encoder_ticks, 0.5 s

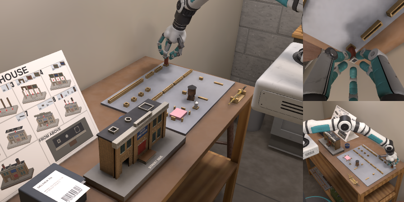R joints 33 75 51 14 37 -34, 736 -398 68, 34 -5 -94, 93 -14 34, 30, tips 0 -23 146, 21 -7 146, 14 19 146, -14 18 146, -21 -7 146. Torso joints 865. Base. Camera -16 952 690, 45 -74 -49, -84 -54 4
2425,2896,2626,2203,2467,1663,30,0,-23,146,21,-7,146,14,19,146,-14,18,146,-21,-7,146,865,0,0,2048

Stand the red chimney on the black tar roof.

2423,2893,2632,2203,2465,1663,30,0,-23,146,21,-7,146,13,19,146,-14,18,146,-22,-7,146,865,0,0,2048
